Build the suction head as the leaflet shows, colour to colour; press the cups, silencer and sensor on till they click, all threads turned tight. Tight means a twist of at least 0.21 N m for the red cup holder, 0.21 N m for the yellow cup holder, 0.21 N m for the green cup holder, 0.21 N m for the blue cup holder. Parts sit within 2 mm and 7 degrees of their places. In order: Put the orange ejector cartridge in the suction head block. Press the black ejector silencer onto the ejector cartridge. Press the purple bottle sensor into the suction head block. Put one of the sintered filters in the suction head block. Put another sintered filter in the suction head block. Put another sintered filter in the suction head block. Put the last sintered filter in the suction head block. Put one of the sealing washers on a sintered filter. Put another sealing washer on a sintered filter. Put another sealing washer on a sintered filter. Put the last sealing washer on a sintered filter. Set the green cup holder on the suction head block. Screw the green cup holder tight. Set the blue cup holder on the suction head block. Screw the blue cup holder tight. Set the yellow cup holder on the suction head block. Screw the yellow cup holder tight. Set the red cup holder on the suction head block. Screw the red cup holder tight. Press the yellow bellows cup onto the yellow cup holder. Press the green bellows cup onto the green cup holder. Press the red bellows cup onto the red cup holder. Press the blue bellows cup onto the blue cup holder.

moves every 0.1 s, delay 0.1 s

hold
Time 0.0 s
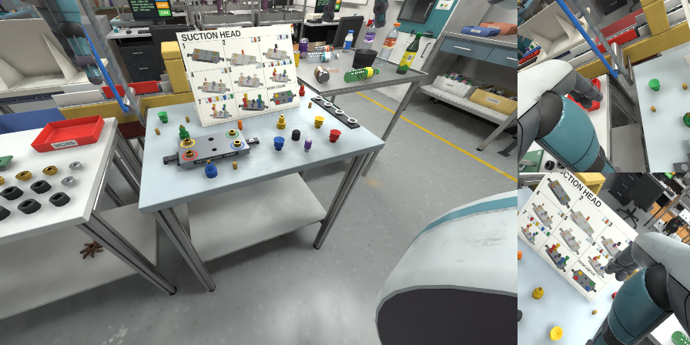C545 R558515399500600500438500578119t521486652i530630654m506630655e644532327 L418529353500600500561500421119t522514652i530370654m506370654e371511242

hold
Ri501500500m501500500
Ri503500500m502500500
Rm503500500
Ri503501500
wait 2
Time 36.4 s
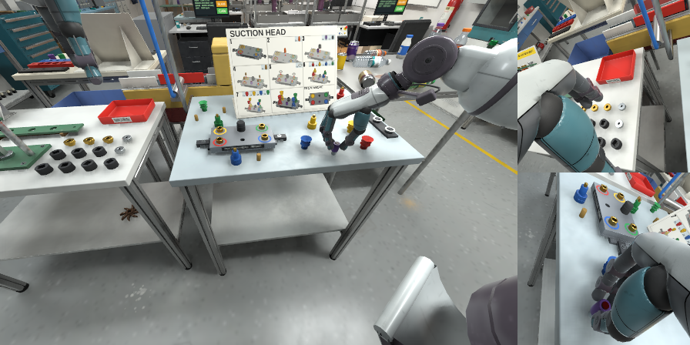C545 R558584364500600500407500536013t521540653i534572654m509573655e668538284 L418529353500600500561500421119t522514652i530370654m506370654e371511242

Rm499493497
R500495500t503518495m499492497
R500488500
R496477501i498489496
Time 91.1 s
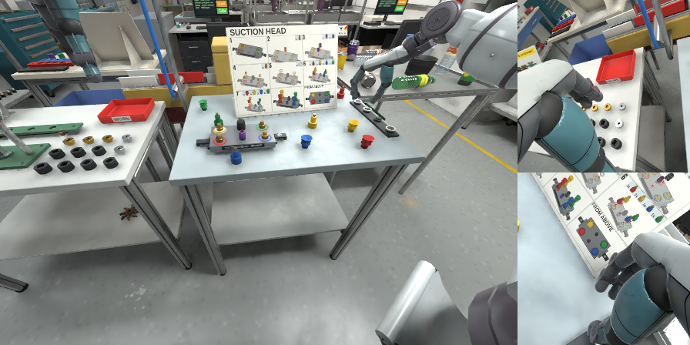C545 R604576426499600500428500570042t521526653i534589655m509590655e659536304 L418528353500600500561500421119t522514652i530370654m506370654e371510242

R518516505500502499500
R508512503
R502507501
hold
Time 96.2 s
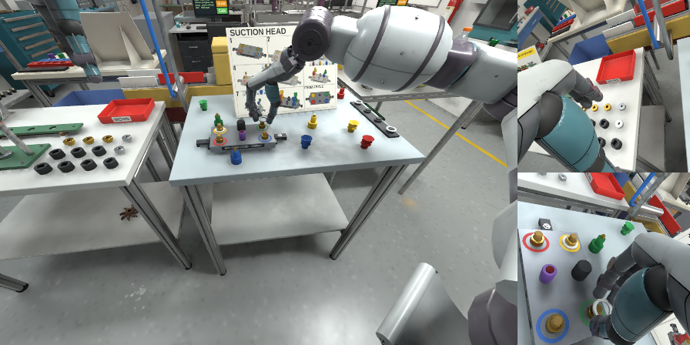C545 R504577389500600500417500556024t522533653i533577655m509579655e633536337 L418529353500600500561500421119t522514652i530370654m506370654e371510242

R500500500
hold
R500500500
R499502500499500499500
R498504500
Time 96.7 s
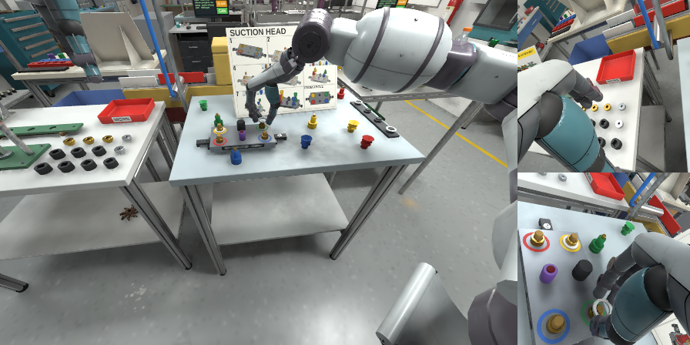C545 R504577389500600500417500556024t522533653i533577655m509579655e633536338 L418529353500600500561500421119t522514652i530370654m506370654e371510242

R498506501
R498508501500500499500
R499507500
R500506499
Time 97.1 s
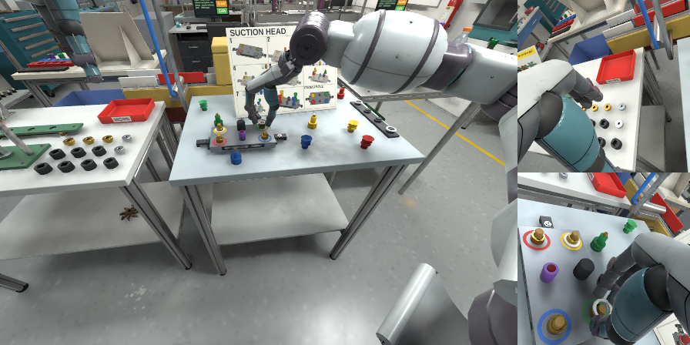C545 R503579390501600499417502556024t522533653i533577655m509579655e632537338 L418529353500600500561500421119t522514652i530370654m506370654e371510242

R500504499
R500504500
hold
hold
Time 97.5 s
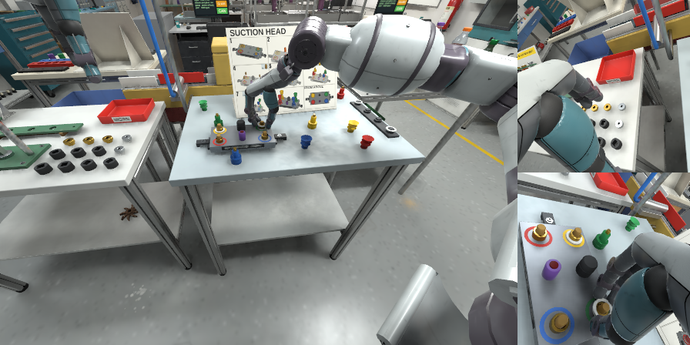C545 R503581389502600499417502556024t522533653i533577655m509579655e632537338 L418529353500600500561500421119t522514652i530370654m506370654e371510242

R500500500
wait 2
Rt500503500i500499500m500499500
Rt500501500i500499500m500499500
Rt500499500i500501500m500501500
hold
Rt500499500i500502500m500502500
Rt500499500
Rt500495500i500505500m500505500
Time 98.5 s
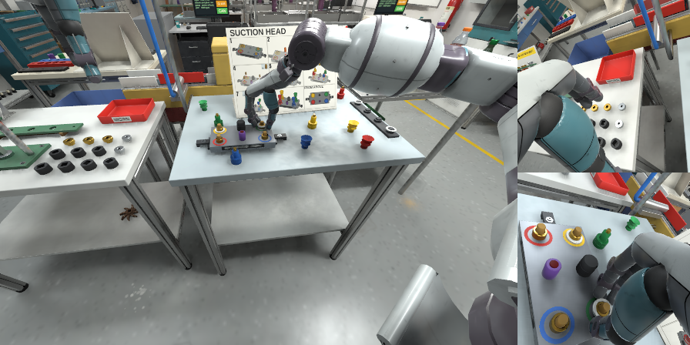C545 R503581389501600499417502556028t521532653i534578655m509581655e632537338 L418529353500600500561500421119t522514652i530370654m506370654e371510242

Rt500493500i500510500m500509500
Rt500495500
Rt500498500i500506500
Rt500501500
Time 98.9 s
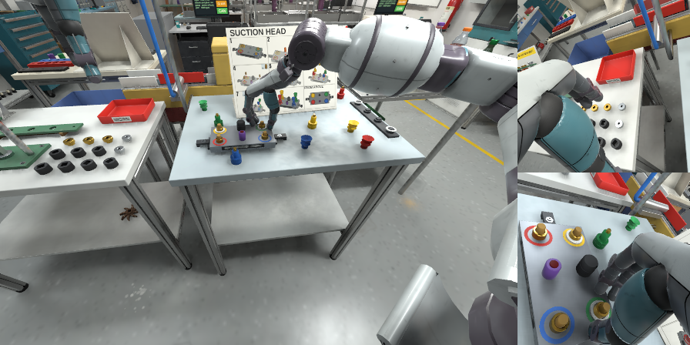C545 R503581389501600499417502556042t521526653i534588655m509589655e632537338 L418529353500600500561500421119t522514652i530370654m506370654e371510242

hold
R500495500
R500487500
R505478500
R514471500500502500500
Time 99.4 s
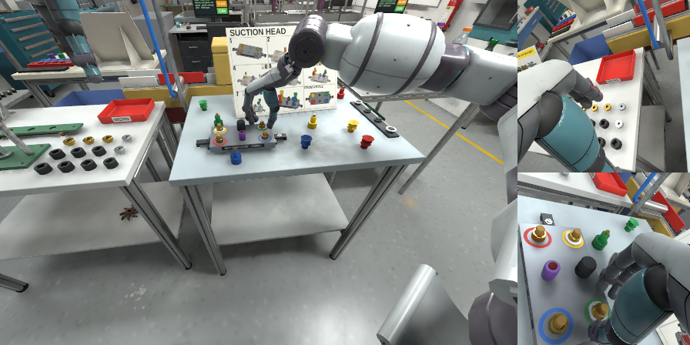C545 R503578389501600499417501556042t521527653i534589655m509590655e632536338 L418529353500600500561500421119t522514652i530370654m506370654e371510242

R530473501500504500500
R546485501500506500500
R557497502500507500500
R561504501500507500500
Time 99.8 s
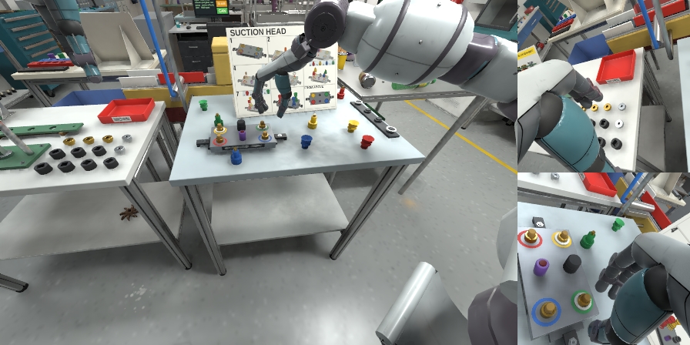C545 R516570390501600500421501561042t521527653i534589655m509590655e643535328 L418529353500600500561500421119t522514652i530370654m506370654e371510242

R561505501500507500500
R560505502500507500500e533500456
R560505502500506500500e530503456
R560505502500506500500
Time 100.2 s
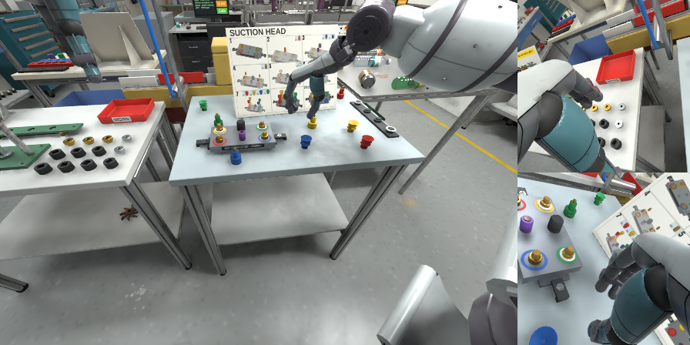C545 R540571390501600500427500568042t521527653i534589655m509590655e656535310 L418529353500600500561500421119t522514652i530370654m506370654e371510242

R561506502500507500500
R561506501499507499500
R560505501499507500500e519501458
R560505502500507500500e516502460
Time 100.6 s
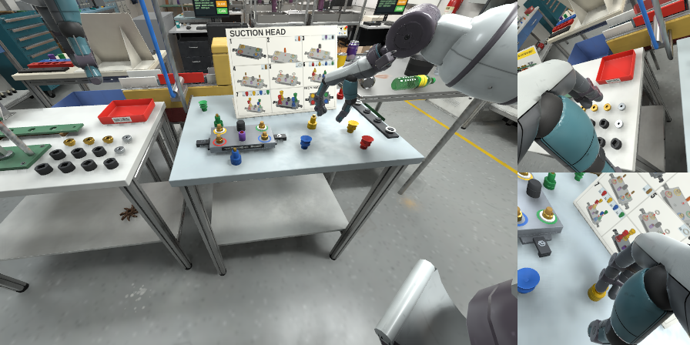C545 R564574391501600500433501574042t521527653i534589655m509590655e665535293 L418529353500600500561500421119t522514652i530370654m506370654e371510242

R560506501500507500500e514502461
R560505502500506499500e512500464
R560505501500506499500e510501466
R560505502500507499500e509504468
